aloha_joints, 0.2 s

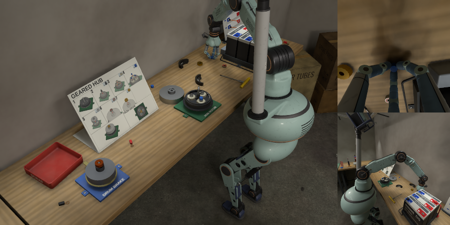R joints 22 51 77 4 45 100, 538 -228 14, 0 0 -100, -56 -83 0, 14, tips 0 -15 146, 13 8 146, -12 7 146. Torso joints 278. Base. Camera -687 1299 1133, 57 -53 -63, -69 -73 -1
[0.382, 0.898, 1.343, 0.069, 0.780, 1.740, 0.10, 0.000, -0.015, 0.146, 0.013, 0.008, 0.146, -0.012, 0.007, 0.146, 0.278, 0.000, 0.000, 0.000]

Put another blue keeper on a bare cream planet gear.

[0.382, 0.900, 1.341, 0.068, 0.780, 1.740, 0.00, 0.000, -0.006, 0.142, 0.000, 0.000, 0.139, 0.000, 0.000, 0.139, 0.278, 0.000, 0.000, 0.000]
